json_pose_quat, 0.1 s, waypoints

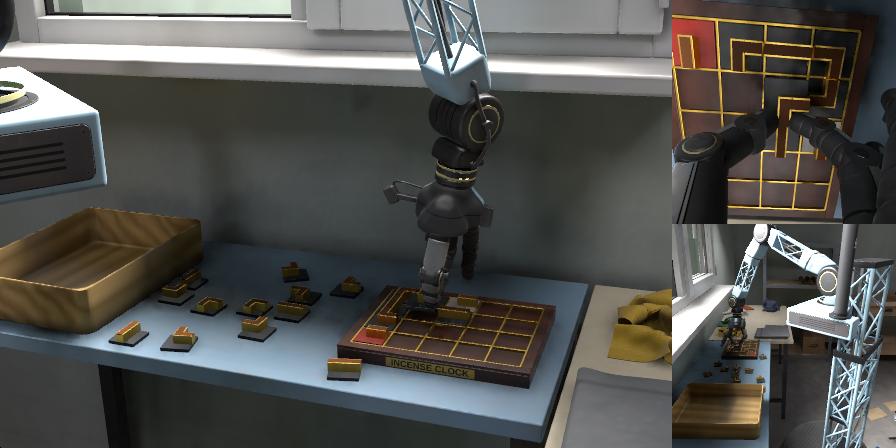R 701 38 71, -9 13 -99, 78 63 1, 9, tips 0 -17 176, 30 99 175, 0 15 178, -30 99 175. Camera -61 -992 624, 47 82 -33, 86 -51 -3
{"arm": {"position": [0.701, 0.038, 0.071], "rotation": [0.070, -0.429, -0.900, -0.039], "gripper": 0.009, "thumb": [0.000, -0.017, 0.176], "index": [0.030, 0.099, 0.175], "middle": [0.000, 0.015, 0.178], "ring": [-0.030, 0.099, 0.175]}}

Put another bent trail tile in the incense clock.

{"arm": {"position": [0.701, 0.039, 0.055], "rotation": [0.073, -0.427, -0.901, -0.036], "gripper": 0.000, "thumb": [0.000, -0.007, 0.172], "middle": [0.000, 0.001, 0.172]}}
